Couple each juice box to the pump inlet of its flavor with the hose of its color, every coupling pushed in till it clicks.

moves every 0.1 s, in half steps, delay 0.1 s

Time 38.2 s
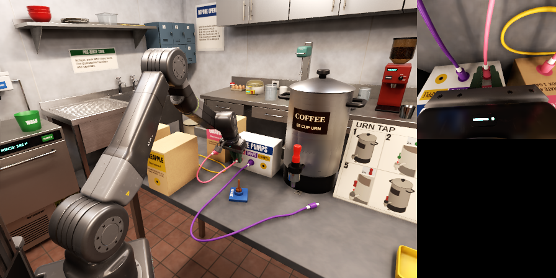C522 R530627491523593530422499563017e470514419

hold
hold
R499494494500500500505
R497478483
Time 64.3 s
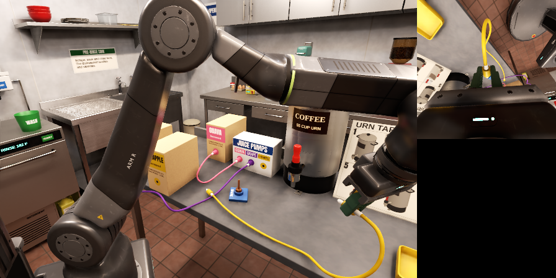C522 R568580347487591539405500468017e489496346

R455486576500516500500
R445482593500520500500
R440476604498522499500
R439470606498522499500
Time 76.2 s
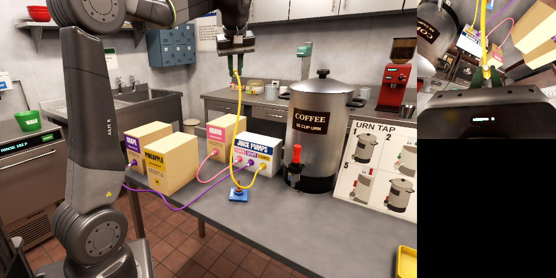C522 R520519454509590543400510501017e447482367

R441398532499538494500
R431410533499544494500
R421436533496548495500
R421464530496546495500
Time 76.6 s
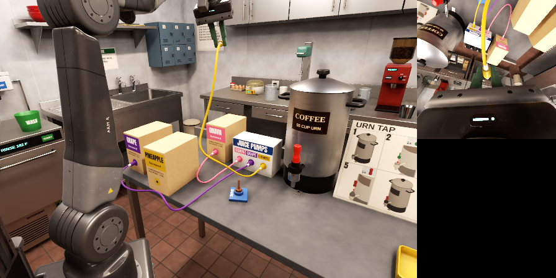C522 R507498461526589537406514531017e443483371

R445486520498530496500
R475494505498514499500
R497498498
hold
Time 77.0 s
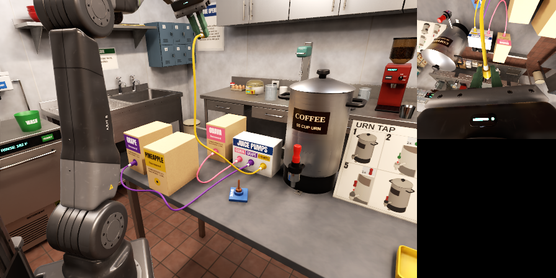C522 R497495465534589529414517548017e441483374

R498500499
hold
hold
hold
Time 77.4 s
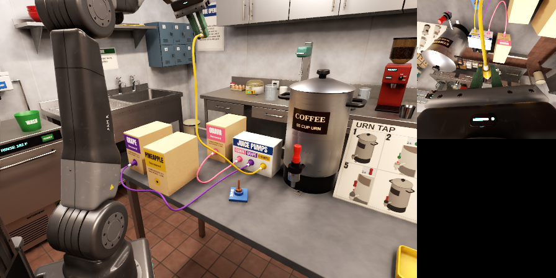C522 R497495465534589529414517548017e441483374

hold
hold
hold
R501498496500502500500
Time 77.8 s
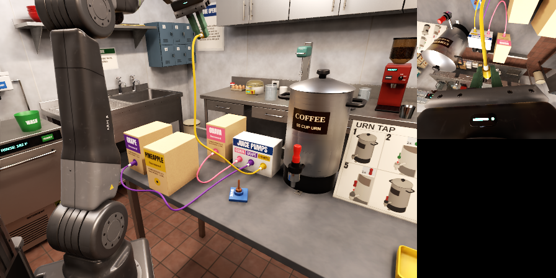C522 R497495465534589529414517548017e441483374

hold
R488506499
R467518502501504503500
R443538505503512507500
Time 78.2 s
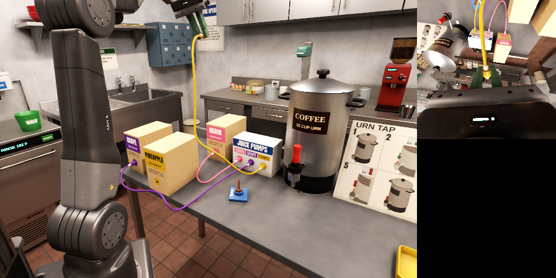C522 R496496465534589529414517548017e440483374

R427562510504518508500
R418580516505524511500
R417588518506528512500
R418592516506528512500
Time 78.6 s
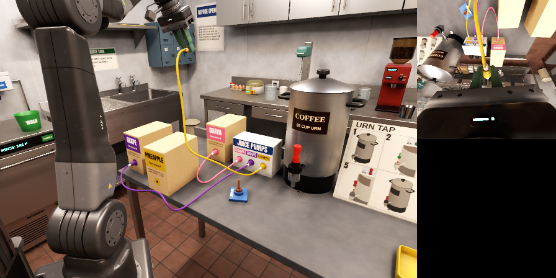C522 R479511469533591527422510562017e435482367

R418590514506528512500
R414588511508528510500
R414586508506526509500
R414586501504520508500
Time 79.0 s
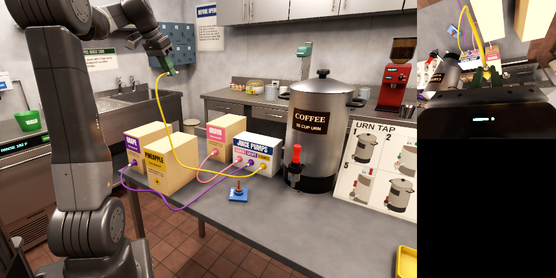C522 R461531472532591525436502577017e432482367

R415588497503514507500
R420592493502508504500
R425596492502502504500
R429600490502496504500
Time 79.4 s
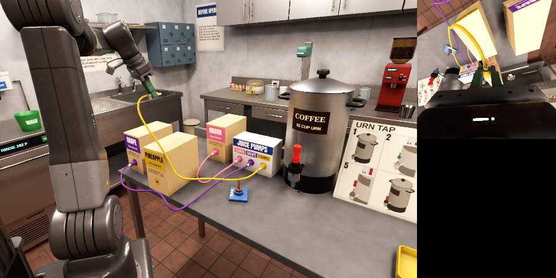C522 R445548472532592523443499582017e430482367

R433602488502492504500
R433602488499488502500
R433602488497488501500
R434602486492486497500
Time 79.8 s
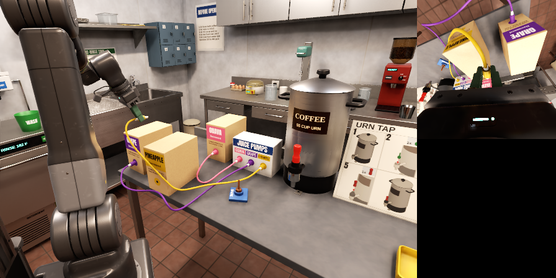C522 R428573470529592526438498578017e425483373

R437602483487484494500
R445600474484484489500
R463598462478484480500
R479574464479488481500
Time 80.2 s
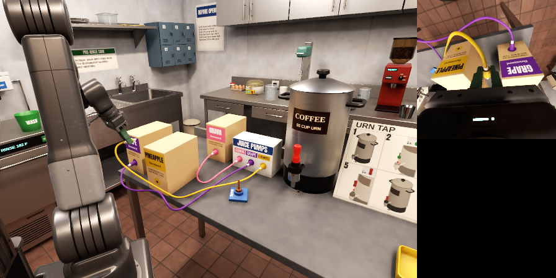C522 R415595466534592520430511570017e415488384

R490540479488494489500
R500512490495498497500
R502502497
hold
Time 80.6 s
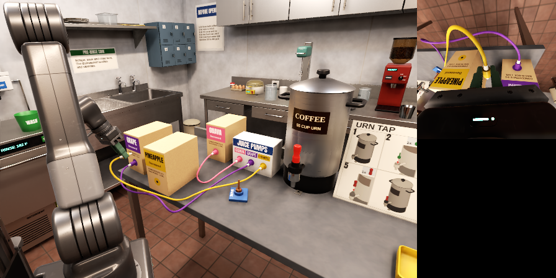C522 R413603462540590514428522566017e411490388

hold
hold
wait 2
R504500498
hold
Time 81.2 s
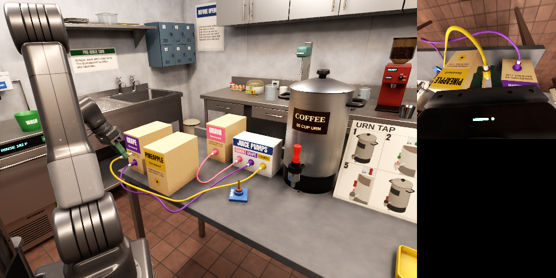C522 R413603462540590514428522566017e411490388

hold
R503498499
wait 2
R512514479496498495500
R524530458492494490500
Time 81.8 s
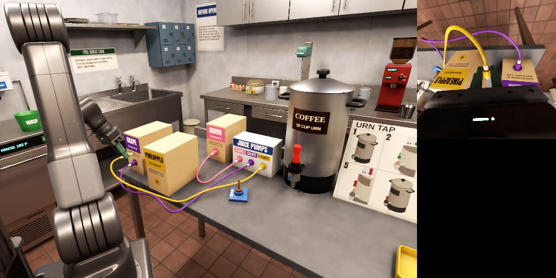C522 R414603462541590514428522566017e411490388

R536540445489492488500
R545546439486490485500
R550550438487492484500
R552552439489492485500
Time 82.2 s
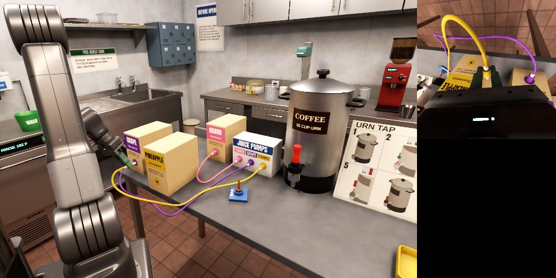C522 R422613450549587509427535558017e410491390

R554552443489492485500
R552550449490494486500
R541542465492496490500
R530532482495498494500
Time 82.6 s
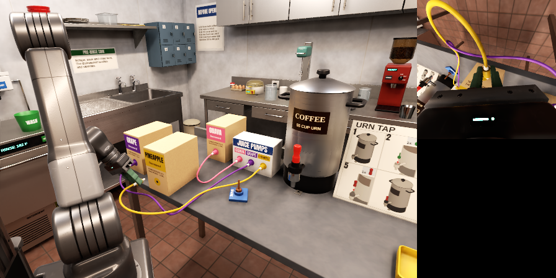C522 R433624438558581506429547551017e407495397

R517520493
R509508494
hold
hold
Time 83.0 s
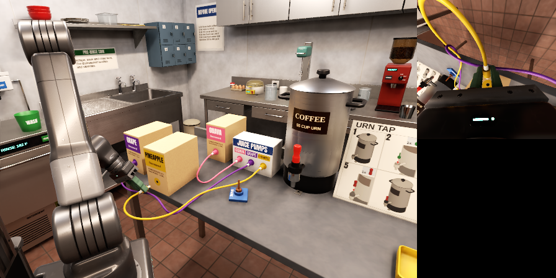C522 R436628437560580505429550550017e407497400

R502500501
hold
hold
hold
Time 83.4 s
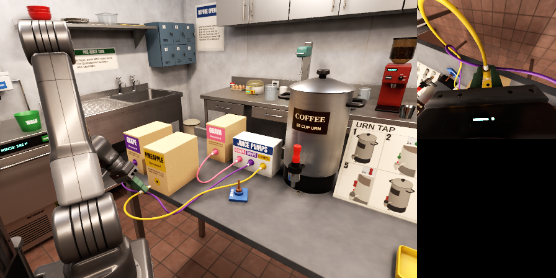C522 R436628437559580505429550550017e407497400

R502502497
R511504505500502500500
R544496562505498496500
R577488614513492492500
R566490594
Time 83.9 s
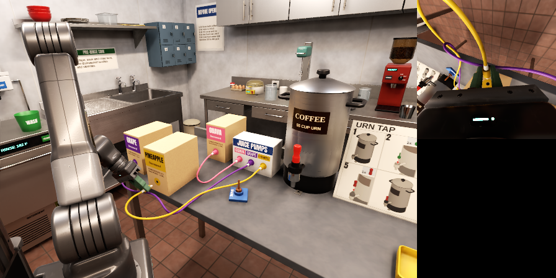C522 R442627445561579506430550551018e412499406

R535494551506496499500
R519494525
R516496519
R518496523502498497500
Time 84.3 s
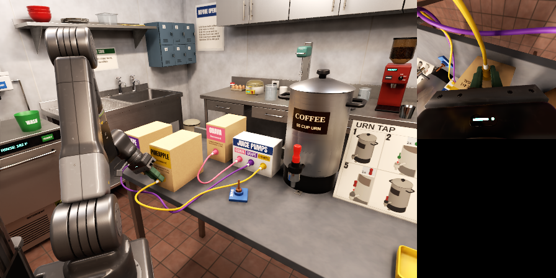C522 R449627455561579508429549551017e416501410

R518496523
R514496519
R510496514
R505496503501500498500
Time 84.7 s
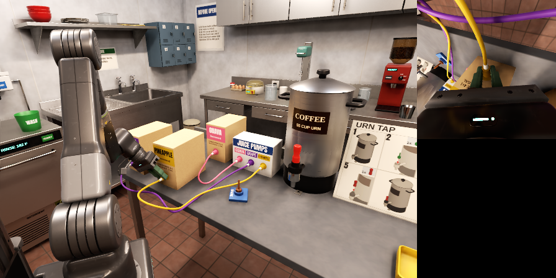C522 R451627459561579508429550550017e417501411

R499498497500500500500
R499498494
hold
hold
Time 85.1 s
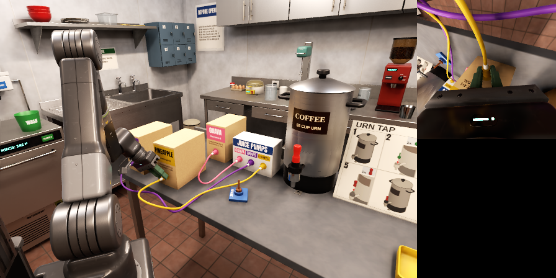C522 R451627459561579508429550550017e417501411

R499500494
R502500497503498499500
R517496521505496496500
R531492546509494494500
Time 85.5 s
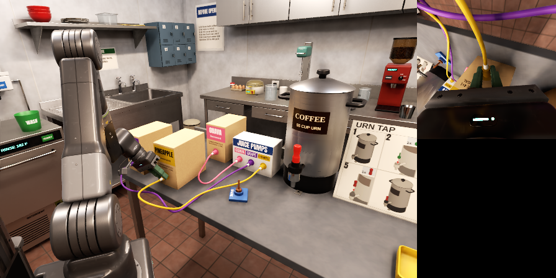C522 R452628459562578509429550550017e418502412

R526492543
R510494517504498498500
R495496489
R495496487500502500500
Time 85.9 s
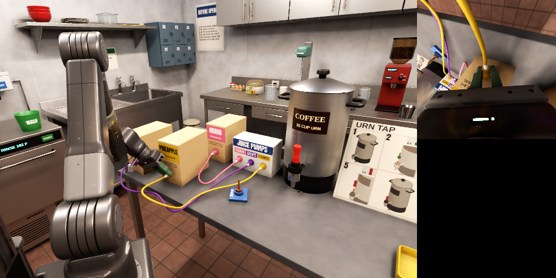C522 R455628465562578512429549550017e420503414

hold
hold
hold
R501496496498500499500
R505496503499498497500
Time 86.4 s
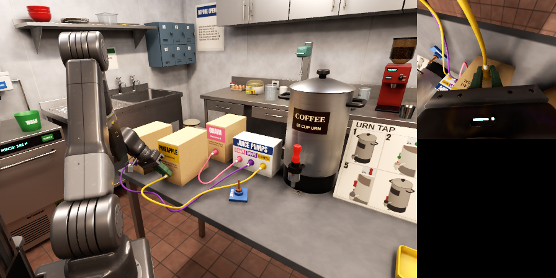C522 R455628464562578512428549550017e420502414

R505496506
R504496505501498498500
R504496505
hold
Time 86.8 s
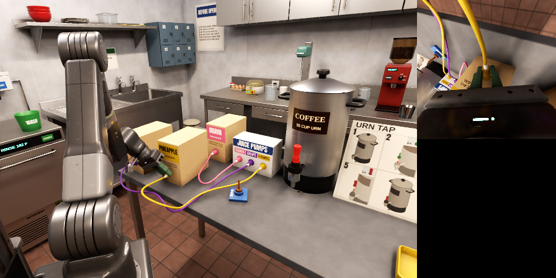C522 R455627464562578512428550549017e420503414

hold
R502498501501500498500
R499498497500500500513
hold
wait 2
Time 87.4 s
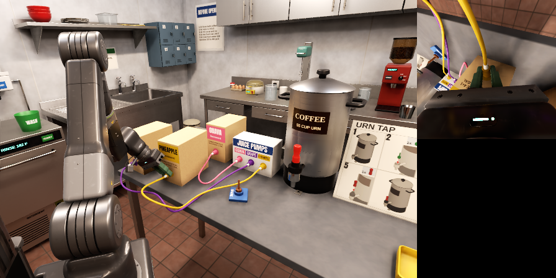C522 R455627465562578511428550549023e420503414

R501500496
hold
R498496496500500500523
R487480494502500501500
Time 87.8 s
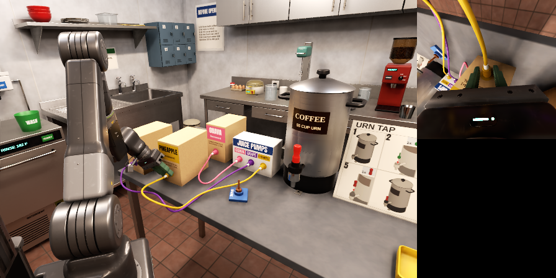C522 R455627464562578511428550549041e420502413

R475458490502500504524
R475436480507500515500
R478422472511500527524
R484424467517502539500
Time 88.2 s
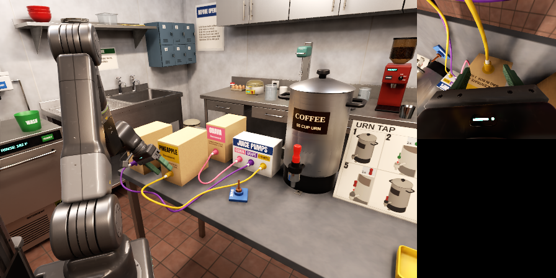C522 R450617461556582514425543550086e421493398

R487436469521504544513
R492454477523504540500
R499470484523504533500
R503478492520502521500
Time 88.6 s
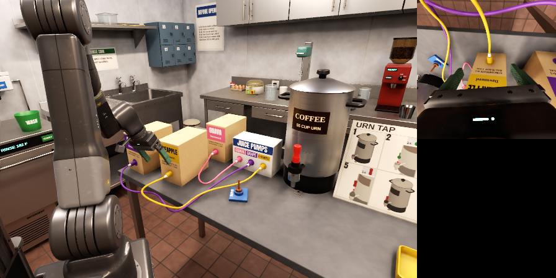C522 R448606456533591525418514555110e428485380

R502484497513500509500
R501492498507498505500
hold
R503498499500500500500
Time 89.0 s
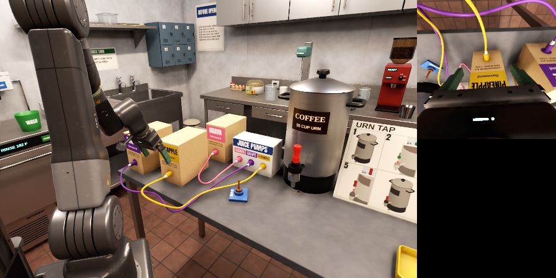C522 R448602455523591535417500556110e430483372

hold
hold
hold
hold
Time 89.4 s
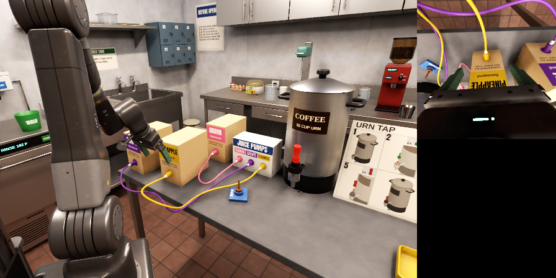C522 R448602455523591535417500556110e430483372

hold
hold
hold
hold
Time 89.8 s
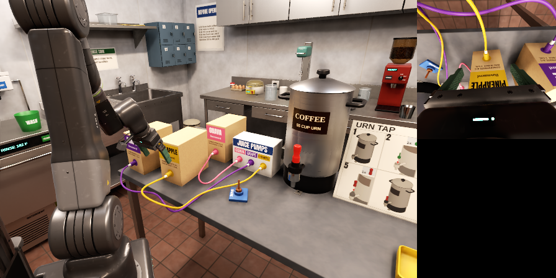C522 R448602455524591535417500556110e430483372

hold
hold
hold
hold
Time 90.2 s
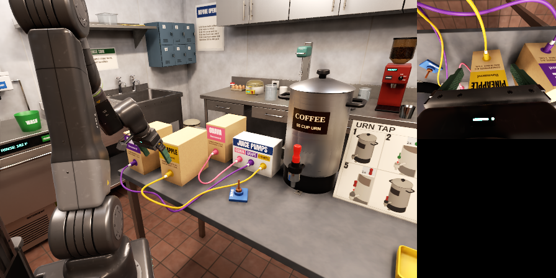C522 R448602455524591535417500556110e430483372

done
